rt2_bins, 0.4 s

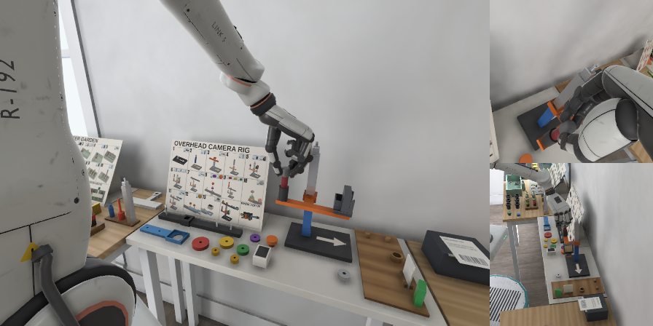R 603 83 267, 6 6 -100, 76 -65 0, 13, tips 21 48 176, 34 83 177, 9 83 178, -15 61 79, -31 60 72. Camera 74 -211 481, 72 62 -31, 65 -76 1

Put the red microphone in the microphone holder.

0 128 128 124 128 128 128 255 128 128 128 128 128 128 128 128 128 128 128 128 128 128 128
